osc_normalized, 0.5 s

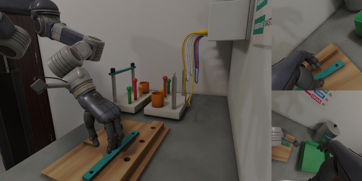R 543 -106 338, 0 0 -100, 100 0 0, 96, tips 15 -12 123, 21 106 124, 4 106 125, -13 107 122, -28 104 102. L 680 82 61, 0 1 -100, -96 -28 0, 32, tips 15 -24 125, 24 -70 125, 6 -70 125, -10 -40 66, -21 -39 59. Base. Camera 1027 -134 312, -69 68 -27, 71 71 -4

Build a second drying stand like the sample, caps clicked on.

[-0.001, 0.003, 0.000, 0.000, 0.000, 0.000, -1.00, 0.000, 0.000, 0.000, 0.000, 0.000, 0.000, 0.000, 0.000, 0.000, 0.000, 0.000, 0.000, 0.000, 0.000, 0.000, 0.004, 0.004, -0.019, -0.001, -0.008, -0.001, 0.34, 0.000, 0.000, 0.000, 0.000, 0.000, 0.000, 0.000, 0.000, 0.000, 0.000, 0.000, 0.000, 0.000, 0.000, 0.000, 0.000, 0.000, 0.000]
